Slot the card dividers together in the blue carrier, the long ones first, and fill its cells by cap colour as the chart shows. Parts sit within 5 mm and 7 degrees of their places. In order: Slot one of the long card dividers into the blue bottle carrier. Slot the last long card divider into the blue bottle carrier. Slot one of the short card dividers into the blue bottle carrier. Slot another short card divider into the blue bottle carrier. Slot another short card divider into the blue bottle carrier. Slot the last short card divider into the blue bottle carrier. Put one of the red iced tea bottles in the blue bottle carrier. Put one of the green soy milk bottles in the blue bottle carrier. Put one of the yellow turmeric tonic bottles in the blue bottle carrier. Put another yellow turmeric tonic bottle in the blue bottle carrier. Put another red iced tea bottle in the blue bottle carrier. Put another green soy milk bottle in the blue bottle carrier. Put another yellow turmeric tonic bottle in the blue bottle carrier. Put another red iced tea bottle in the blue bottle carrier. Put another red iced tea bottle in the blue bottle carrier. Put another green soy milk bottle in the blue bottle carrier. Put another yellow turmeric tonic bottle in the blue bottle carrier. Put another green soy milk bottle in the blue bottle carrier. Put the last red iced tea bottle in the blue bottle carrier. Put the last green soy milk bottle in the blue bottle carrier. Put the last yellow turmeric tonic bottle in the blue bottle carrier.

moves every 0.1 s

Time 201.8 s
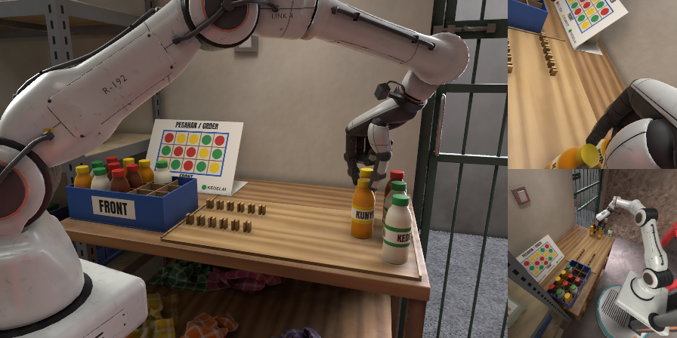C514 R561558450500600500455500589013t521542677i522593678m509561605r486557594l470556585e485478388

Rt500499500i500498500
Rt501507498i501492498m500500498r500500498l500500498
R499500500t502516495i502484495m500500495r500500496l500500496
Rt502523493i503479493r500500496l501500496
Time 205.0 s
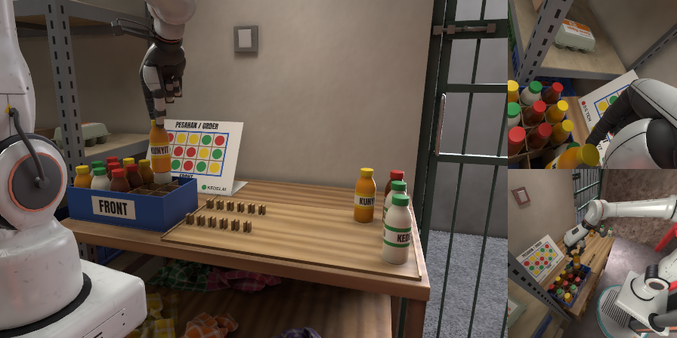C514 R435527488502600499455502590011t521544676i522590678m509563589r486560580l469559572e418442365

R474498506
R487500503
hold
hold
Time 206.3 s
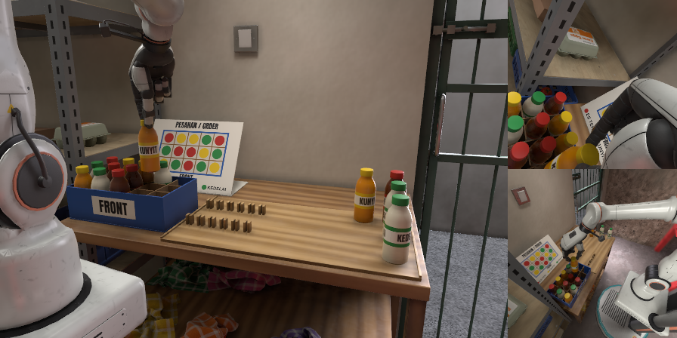C514 R430527489501600500455501590011t522544676i522590678m509564589r486561579l469559572e418442365

R501513499500500501500
R501520499
R501525499
R500528499501500500500
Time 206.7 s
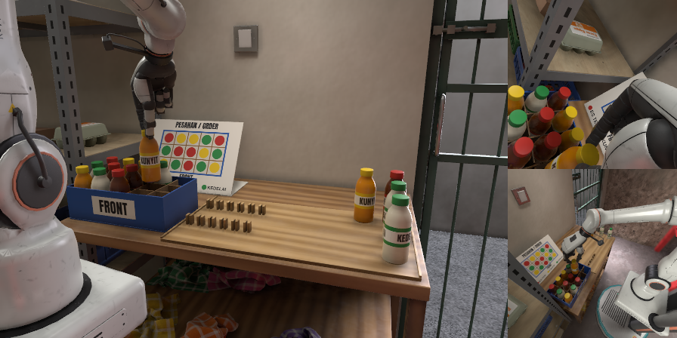C514 R430536489500600500455500589011t522544676i522590678m509564589r486561579l469559572e419442367

R500529499
R500529498
R500531498
R500530499
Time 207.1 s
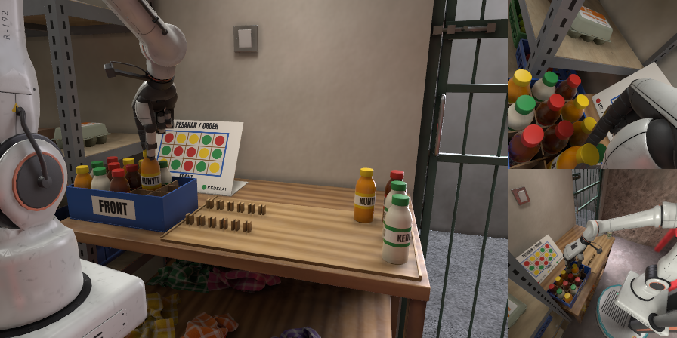C514 R430548489500600500455500589011t522544676i522590678m509564589r486561579l469559572e420442372

R500527499
R500518499
R500510499
R501503499
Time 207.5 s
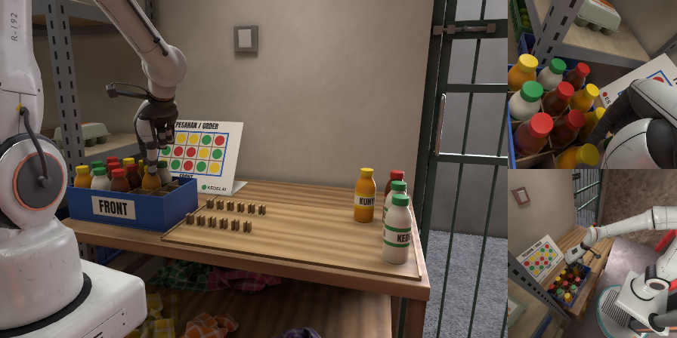C514 R430559489500600500455500589011t522544676i522590678m509564589r486561579l469559572e422443376

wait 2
R500500499
Rt501516495i502485495
Rt501505499i501495499
R500499499t500499500i500501500
Rt500498500i500501500
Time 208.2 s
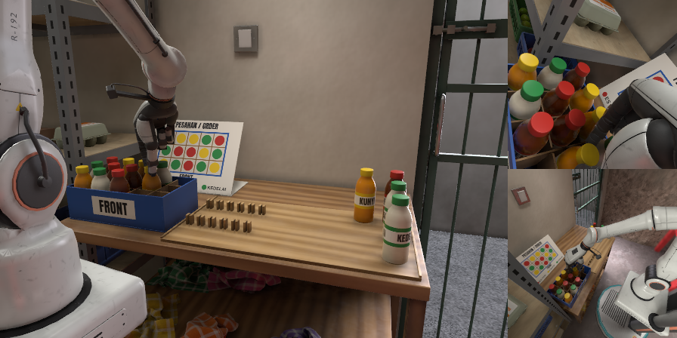C514 R430559489500600500455500589014t522543677i522592678m509564589r486561579l469559572e422443376

R500497499t500498500i500501500
R501490499t500498500i500502500
R504484498t500494500i500505500m500499502r500499502l500499502
R520483494500501500500t500490500i500510500m500499508
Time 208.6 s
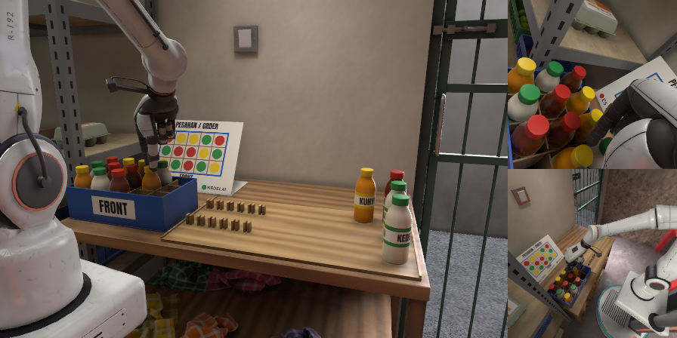C514 R430555489500600501455500589018t522540677i522595678m509564590r486561580l469559572e421443374

R537487489500503501500t500491500i500508500m500497510r500497508l501497507
R549493486500503501500i500504500m500498510r500498505l501498504
R552497485499503500500m500500508r500498509l501498508
R552499484499504499500r500499507
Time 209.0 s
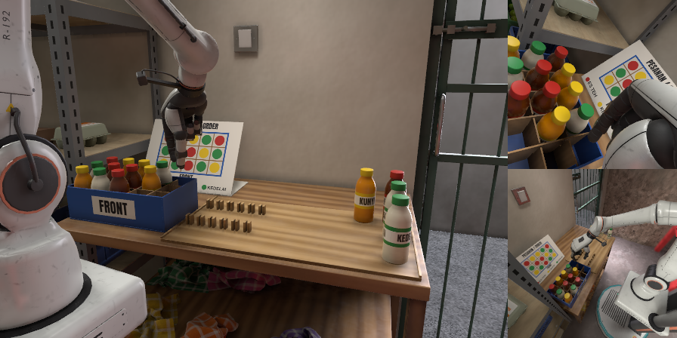C514 R452551482499600501460499592029t522531677i522602678m509561603r486558589l469556581e423443373

R552500484499504499500r500499506l501499505
R551500484499503499500m500500502
R552500485499503499500
R552500485499504500500r500500501l500500501
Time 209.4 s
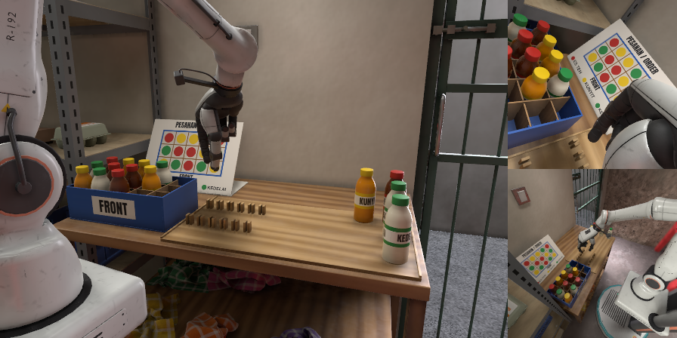C514 R474551476499600501465499594030t522531677i522602678m509561605r486557593l470555584e428443375

R552500485499504500500
R552500485499503499500
R551499485499503499500
R551499484499504499500
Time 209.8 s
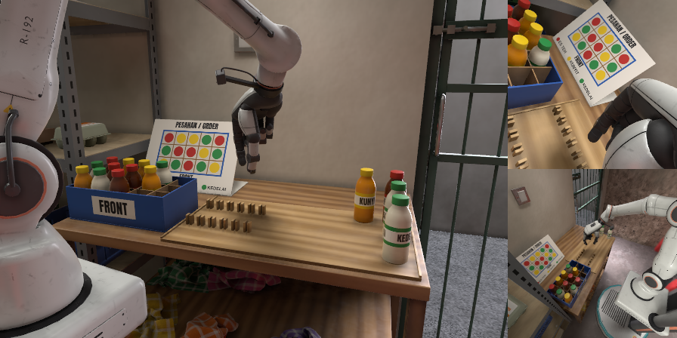C514 R497551469499600500470499595030t522531677i522602678m509561606r486557594l469555585e437446380

R551500485500504499500
R552500485500504499500
R552499485499504499500
R551499484499503499500
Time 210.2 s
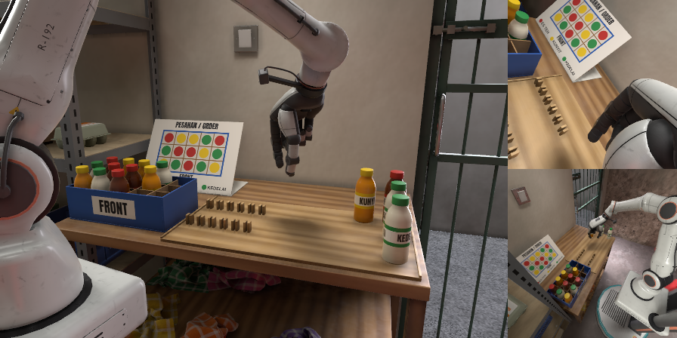C514 R517551463499600500475499597030t522531677i522602678m509561606r486557594l469555585e448450382

R550499485500503499500
R550499485500504499500
R551499485500504499500
R551499485499504499500
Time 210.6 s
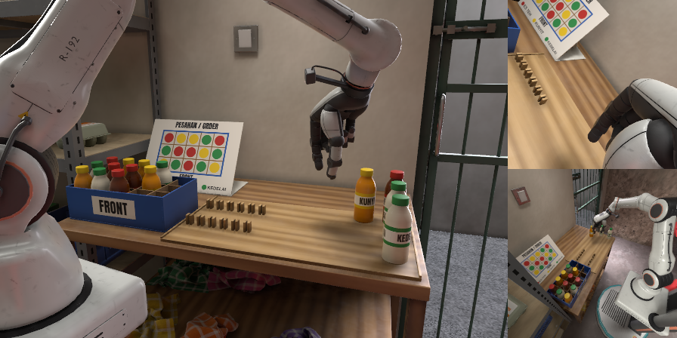C514 R540551456499600500480499598030t522531677i522602678m509561606r486557594l469555585e462456384

R550499485499503499500
R551499485500503498500
R550499485500504499500
R548498485500504499500
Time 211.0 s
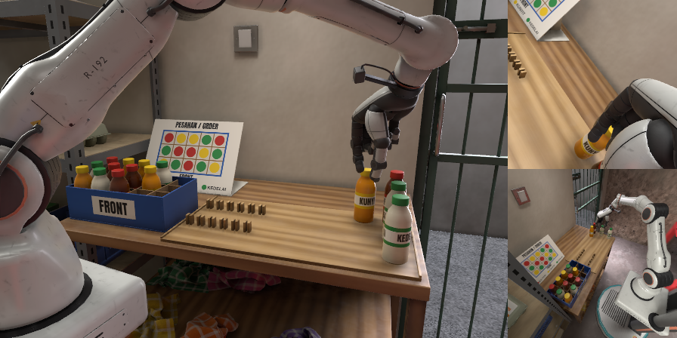C514 R565551449499600499486500599030t522531677i522602678m509561606r486557594l469555585e477468385

R546499486500503499500
R535499490500502499500
R521499494500502499500
R509498497
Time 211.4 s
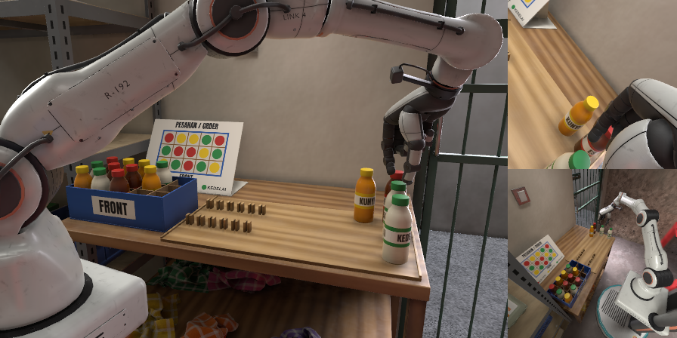C514 R578551445499600499489500599030t522531677i522602678m509561606r486557594l469555585e488481384

hold
hold
hold
R498499500500500499500
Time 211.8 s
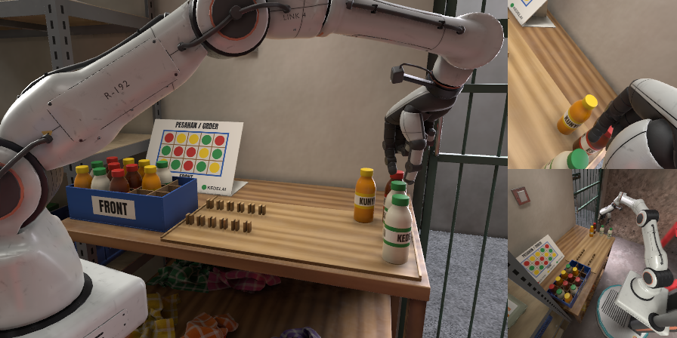C514 R579551445499600500489500599030t522531677i522602678m509561606r486557594l469555585e488481384

hold
R499502500t500505500i500496500
R499509500
R499514499i499496500
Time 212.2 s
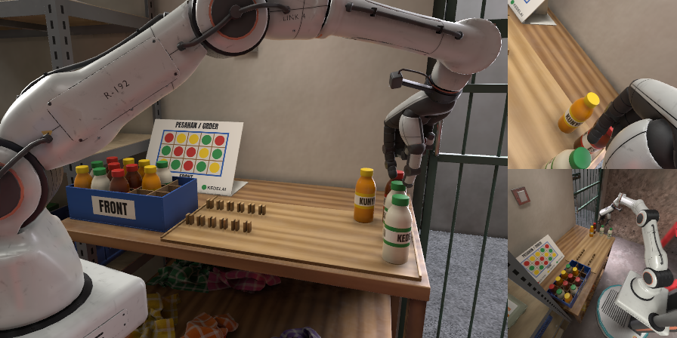C514 R579554445500600499489501599024t522535677i522599678m509561606r486557594l469555585e488481384

R498515499t499504500i499496500
R498511499i499495500
R498504500t500504500i500495500
Rt500504500i500495500
